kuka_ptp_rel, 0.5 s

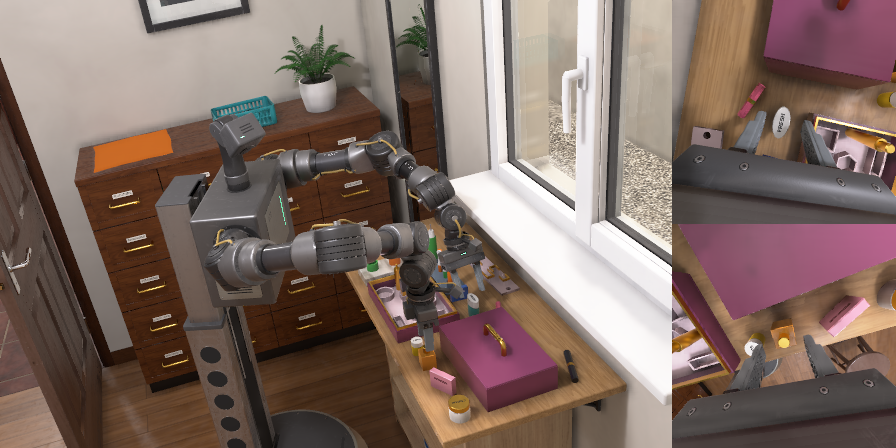R joints 116 33 -126 106 -63 15 -35, 520 -273 947, 0 1 -100, 27 -96 -1, 54. L joints 101 -6 -110 61 -55 15 -86, 643 -75 948, 19 -30 -94, -93 -37 -7, 50. Torso joints 707. Camera 603 -1687 2047, -16 87 -47, 98 10 -15

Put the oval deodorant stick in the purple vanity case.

R: PTP_REL {A1 0.01, A2 0.09, A3 -0.01, A4 0.08, A5 0.02, A6 -0.05, A7 -0.01}
L: PTP_REL {A1 -2.11, A2 -0.29, A3 -0.93, A4 -0.74, A5 1.33, A6 -1.16, A7 -0.61}
L: GRIP(33.1)
